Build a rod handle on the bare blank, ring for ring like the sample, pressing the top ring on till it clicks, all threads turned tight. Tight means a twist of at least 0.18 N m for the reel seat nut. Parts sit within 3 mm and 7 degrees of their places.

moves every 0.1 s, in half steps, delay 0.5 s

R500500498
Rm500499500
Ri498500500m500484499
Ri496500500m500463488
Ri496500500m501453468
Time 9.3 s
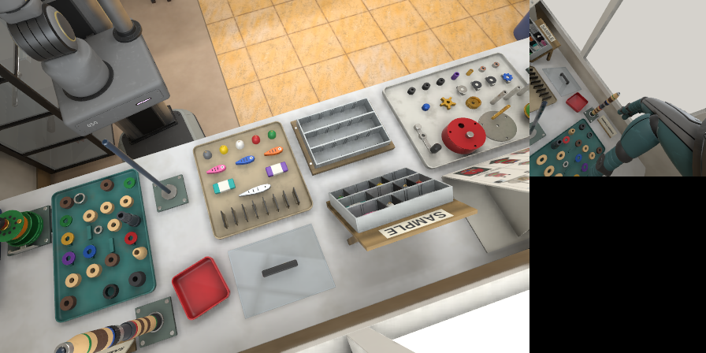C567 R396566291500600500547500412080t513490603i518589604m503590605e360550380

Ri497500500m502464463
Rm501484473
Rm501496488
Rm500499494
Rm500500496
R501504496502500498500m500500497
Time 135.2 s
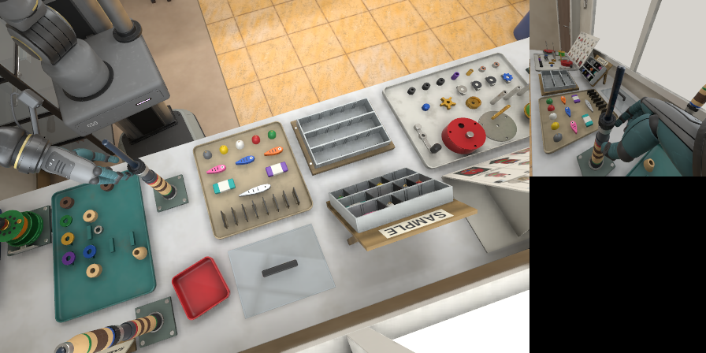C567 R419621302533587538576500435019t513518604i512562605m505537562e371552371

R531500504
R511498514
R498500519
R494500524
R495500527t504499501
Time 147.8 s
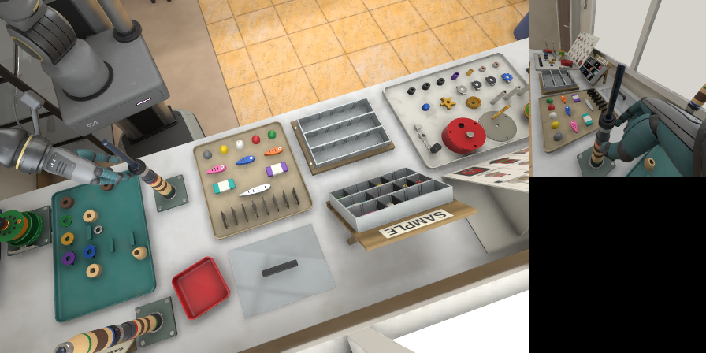C567 R419622302533587538576500435019t513518604i512563605m505537562e372552371

hold
hold
R528498486500488500500t500497500i500503500
R553498477500476500500
R561498488500466500500e563532459
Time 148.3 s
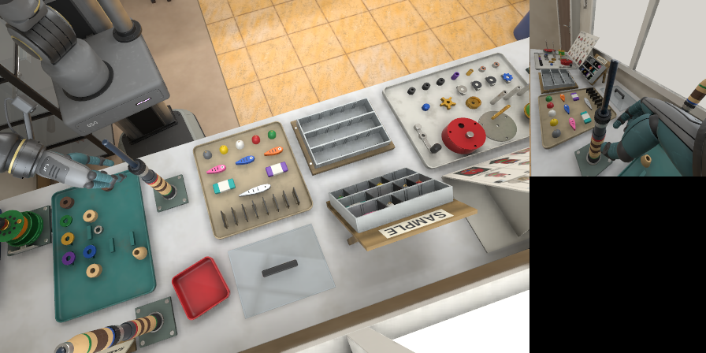C567 R417622300532587538576500435018t513518604i513560605m505537562e373553369

R551500508500464500500
R531498524500472500500
R520498527t500503500i500497500
Rt500505500i500495500
R504502509
Rt500504500i500495500
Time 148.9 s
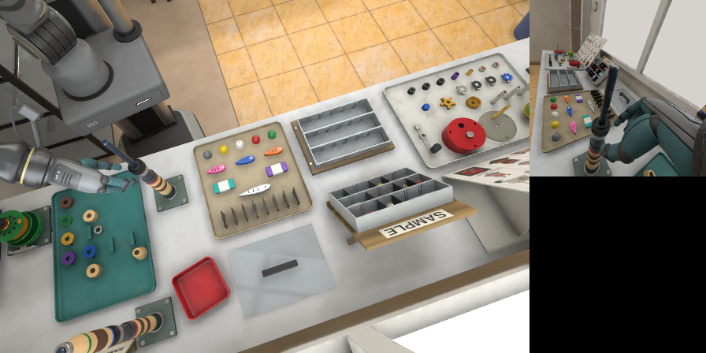C567 R424622298527587542583500445022t513515604i513563605m505537562e379556365

R500500500500502498500t500504500i500499500
R498500500500514498500t500506499i501492498
R498500500500528500500t502521493i503477492m500500498
R496500501500540500500t503534486i505466484m500500497
R496500501500544500500t505536483i506464481
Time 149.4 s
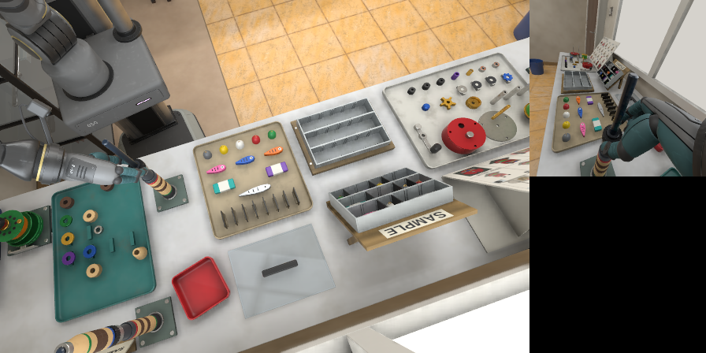C567 R427622302523587544588500453017t513519604i513560606m505537562e381557365

R496500501500546500500t506537483i506464481m500500497
R496500501500548500500
R496500501500548500500t510536483m500500497
R496500499500550500500
R491500498500550500500
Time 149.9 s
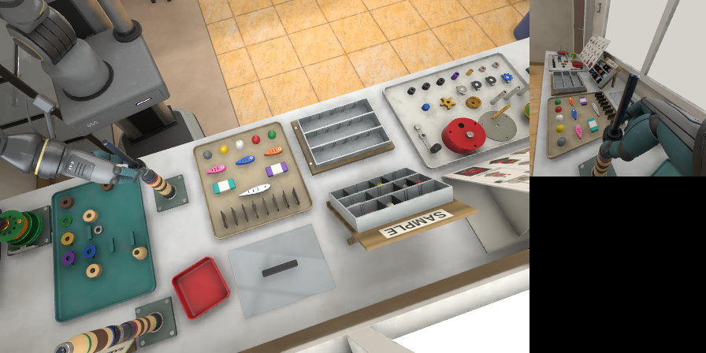C567 R427622303529587540581500441013t511521604i514557605m505537560e378555368

R491498496500548500500m500500498
R491498496500536498500
hold
Rt513534483m500500498
hold
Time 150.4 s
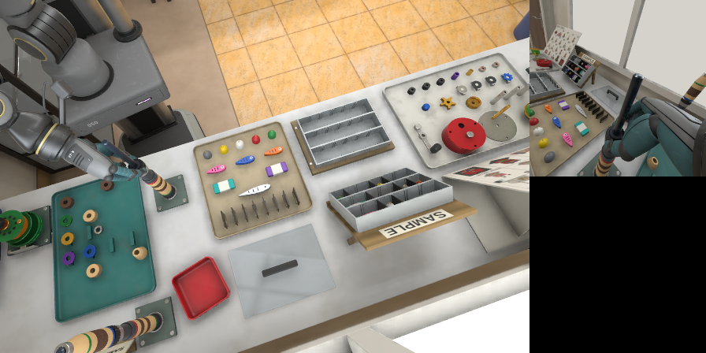C567 R428622303540587530560500420011t510523604i514557605m505537556e367551375

Rt504532484m500501498
hold
Rt497514491
Rt495502499i503479489m500500502
Rt492484507i500497499m500498506
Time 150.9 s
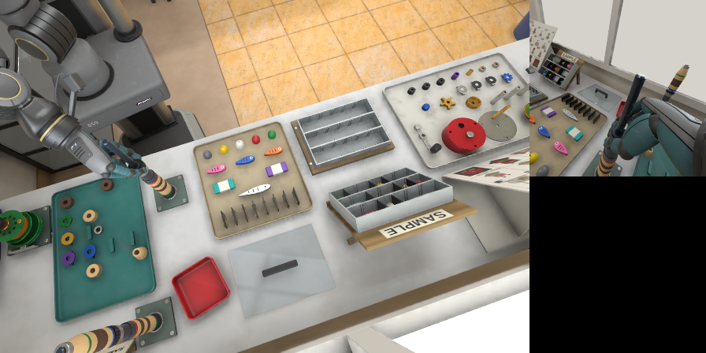C567 R428622304545586523545500411007t515526603i515555605m505537554e359550378

Rt491471509i499511501m500499506
Rt489469508i498513501m500499507
Rt487467506i498512500m500500505
Rt485471502i499506500
Rt488479500i500501500
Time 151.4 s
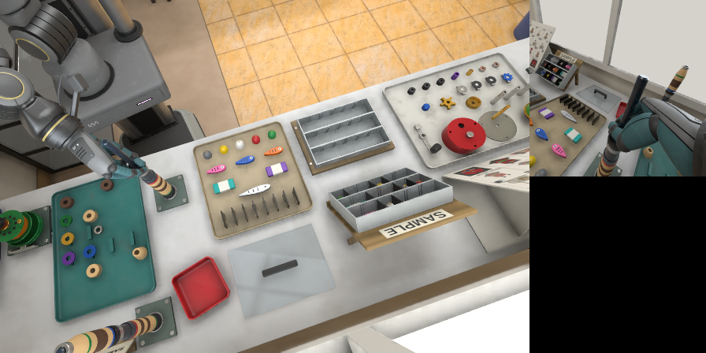C567 R429622303545587521544499410000t522544596i514552604m505538554e359550378

Rt499499500
Rt503508500
R500500498t504510501i500499500
hold
hold
